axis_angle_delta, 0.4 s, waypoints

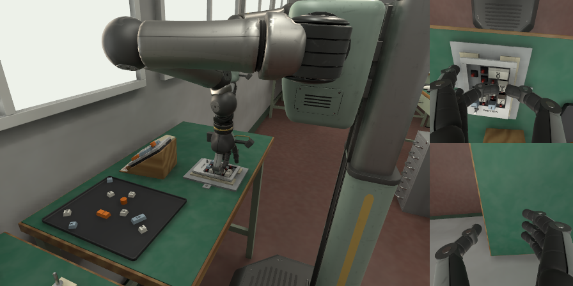R 414 -334 172, -1 0 -100, 1 100 0, 72, tips 0 -45 145, 23 44 147, 0 44 147, -23 44 147. L 298 52 41, 0 -8 -100, 1 100 -8, 9, tips 0 16 130, 23 -78 145, 0 -11 131, -23 -78 145. Base. Camera 51 759 479, 33 -85 -41, -93 -38 3

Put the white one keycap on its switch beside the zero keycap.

right position: 0.0 0.0 0.0; thumb: 0.0 0.0 0.0; index: 0.0 0.0 0.0; middle: 0.0 0.0 -0.1; ring: 0.0 0.1 0.1
left position: 0.0 0.0 -0.6; gripper: 1.1; thumb: 0.0 0.1 0.0; index: 0.0 0.0 0.0; middle: 0.0 -0.1 0.0; ring: 0.0 0.0 0.0
base: 0.0 0.0 0.0
